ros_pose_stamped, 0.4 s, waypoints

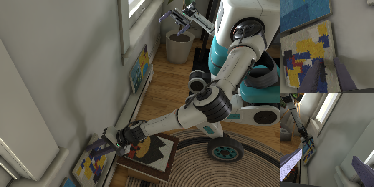R 383 -151 698, 35 93 -7, 88 -30 37, 128. L 578 576 401, 78 21 -59, 61 0 79, 36. Camera 258 943 1148, 20 -71 -67, -96 -27 0
right_pose: {position: {x: 0.3834, y: -0.1508, z: 0.6985}, orientation: {x: -0.514, y: -0.523, z: -0.623, w: 0.274}}
right_gripper: {position: 0.1280}
left_pose: {position: {x: 0.5783, y: 0.5758, z: 0.4012}, orientation: {x: 0.599, y: 0.662, z: 0.378, w: 0.245}}
left_gripper: {position: 0.0359}

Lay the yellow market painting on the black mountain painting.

right_pose: {position: {x: 0.3831, y: -0.1504, z: 0.6992}, orientation: {x: -0.514, y: -0.523, z: -0.623, w: 0.274}}
left_pose: {position: {x: 0.5372, y: 0.5765, z: 0.3996}, orientation: {x: 0.606, y: 0.655, z: 0.381, w: 0.243}}
left_gripper: {position: 0.0357}
